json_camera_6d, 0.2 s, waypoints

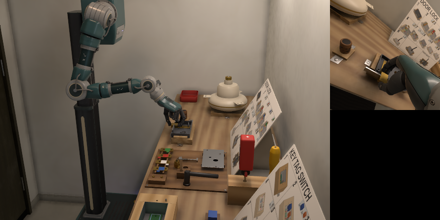R 43 61 1723, 6 93 36, 98 1 -21, 30, tips 15 26 125, 23 70 126, 6 71 125, -10 43 56, -22 42 51. Base. Camera 693, -2 -94 -35
{"arm": {"position": [0.043, 0.061, 1.723], "rotation": [0.202, -0.363, 0.910, 0.977, 0.013, -0.211], "gripper": 0.030, "thumb": [0.015, 0.026, 0.125], "index": [0.023, 0.070, 0.126], "middle": [0.006, 0.071, 0.125], "ring": [-0.010, 0.043, 0.056], "little": [-0.022, 0.042, 0.051]}, "base": [0.000, 0.000, 0.000]}

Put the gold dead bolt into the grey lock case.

{"arm": {"position": [0.043, 0.048, 1.718], "rotation": [0.201, -0.363, 0.910, 0.978, 0.014, -0.210], "gripper": 0.035, "thumb": [0.015, 0.023, 0.125], "index": [0.023, 0.072, 0.126], "middle": [0.006, 0.076, 0.125], "ring": [-0.010, 0.044, 0.056], "little": [-0.022, 0.042, 0.051]}, "base": [0.000, 0.000, 0.000]}
